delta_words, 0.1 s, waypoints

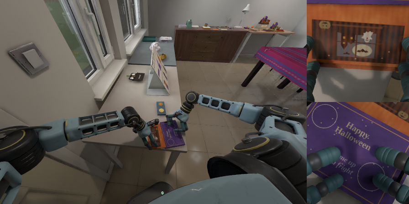R 114 556 314, -46 79 -40, -66 0 75, 34, tips 19 -25 109, 19 25 109, -19 25 110, -19 -25 110. L -11 551 269, 38 92 7, 18 0 -98, 105, tips 19 61 131, 19 -60 131, -19 -61 131, -19 64 131. Base. Head -25 46. Camera 574, 0 72 70, 100 0 0

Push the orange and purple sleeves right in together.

R down 5 near 1 tipaway 0 close 1t500500500i500500500m500503502r500494504 L right 16 down 2 away 3 tipaway 0t500500500i500500500m500500500r500492502 B500500500 E505501
